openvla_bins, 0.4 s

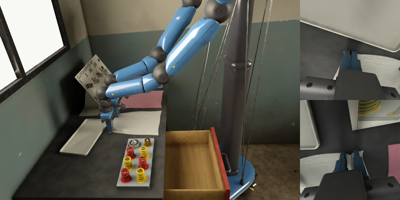R -202 87 1418, 8 88 47, 8 -48 88, 18. L -217 159 1289, 9 87 48, 8 -49 87, 5. Base. Camera 1545, -9 -87 -48

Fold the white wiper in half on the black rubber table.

128 129 127 127 129 128 39 128 127 129 128 128 128 0 128 128 128
